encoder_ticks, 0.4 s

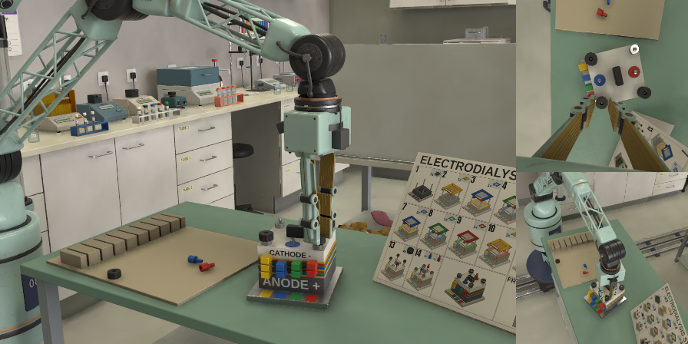R joints 19 47 65 0 68 -169, 938 -305 998, 0 0 -100, 49 87 0, 34. Torso joints 36. Base. Camera 1005 -1465 1397, -15 96 -23, 99 15 -3
2260,2583,2791,2048,2819,122,34,36,0,0,2048

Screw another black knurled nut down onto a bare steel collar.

2260,2583,2791,2049,2819,291,21,36,0,0,2048
